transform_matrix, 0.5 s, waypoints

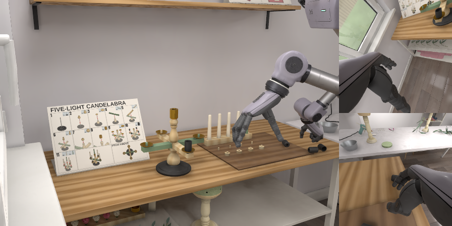R -76 -396 72, 17 -49 -85, -98 1 -20, 43, tips 14 18 124, 23 76 125, 5 76 125, -11 40 66, -27 38 59. L 317 326 304, -15 17 -97, -99 4 16, 96, tips 15 12 123, 26 -105 124, 5 -106 125, -16 -106 122, -40 -102 103. Base. Camera 509 1230 618, 7 -96 -26, -100 -7 0
right matrix: -0.109 -0.979 0.172 -0.076 -0.871 0.011 -0.491 -0.396 0.478 -0.204 -0.854 0.072; gripper: 0.043; thumb: 0.014 0.018 0.124; index: 0.023 0.076 0.125; middle: 0.005 0.076 0.125; ring: -0.011 0.040 0.066; little: -0.027 0.038 0.059
left matrix: -0.065 -0.987 -0.148 0.317 -0.985 0.040 0.166 0.326 -0.158 0.157 -0.975 0.304; gripper: 0.096; thumb: 0.015 0.012 0.123; index: 0.026 -0.105 0.124; middle: 0.005 -0.106 0.125; ring: -0.016 -0.106 0.122; little: -0.040 -0.102 0.103
base: 0.000 0.000 0.000

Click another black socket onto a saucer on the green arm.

right matrix: 0.104 -0.992 0.066 -0.158 -0.843 -0.123 -0.523 -0.408 0.528 -0.001 -0.850 0.058; thumb: 0.015 0.018 0.124; ring: -0.011 0.041 0.066
